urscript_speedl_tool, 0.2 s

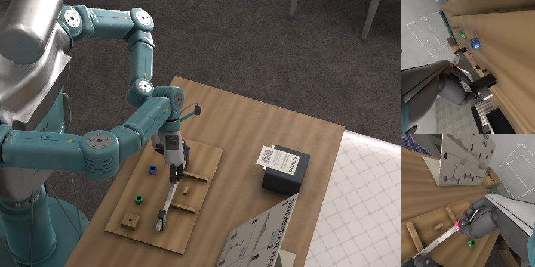R 20 1472 1161, 1 100 0, 11 0 -99, 10, tips 15 32 124, 25 57 125, 6 57 125. L 46 1509 1274, 89 37 -26, 29 -1 96, 10, tips 19 -29 124, 18 -64 125, 6 -45 63. Base. Camera 1584, 5 74 67, 100 -6 0

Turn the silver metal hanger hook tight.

speedl(in_tool([-0.001, -0.003, 0.000, 0.01, 0.00, 1.38]), a=5) # right
rq_move(255) # right
set_thumb([0.000, 0.000, 0.000]) # right
set_index([0.000, 0.000, 0.000]) # right
set_middle([0.000, 0.000, 0.000]) # right
speedl(in_tool([0.000, 0.000, 0.000, 0.00, 0.00, 0.00]), a=5) # left
rq_move(255) # left
set_thumb([0.000, 0.000, 0.000]) # left
set_index([0.000, 0.000, 0.000]) # left
set_middle([0.000, 0.000, 0.000]) # left
set_base([0.000, 0.000, 0.00])
